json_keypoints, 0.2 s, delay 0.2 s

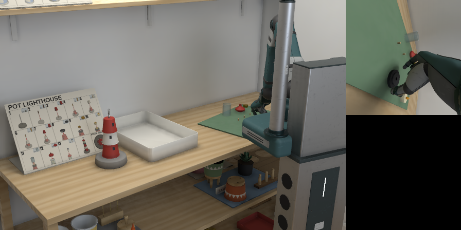R 530 -194 45, 13 -51 -85, 97 24 0, 45, tips 15 6 125, 15 88 126, 7 43 74. Base. Camera -1275 1140 833, 86 -39 -33, -41 -91 0
{"arm": {"points": [514.0, -132.8, 147.1, 498.5, -202.2, 45.2, 561.3, -186.5, 45.5], "thumb": [15.1, 5.7, 124.6], "index": [14.7, 87.6, 125.7], "middle": [6.7, 43.3, 73.7]}, "base": [0.0, 0.0, 0.000]}

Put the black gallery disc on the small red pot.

{"arm": {"points": [517.8, -142.5, 128.9, 501.0, -211.7, 26.9, 564.4, -196.8, 27.2], "thumb": [15.1, 5.4, 124.6], "index": [14.7, 87.8, 125.7], "middle": [6.7, 43.4, 73.1]}, "base": [0.2, 0.0, 0.000]}
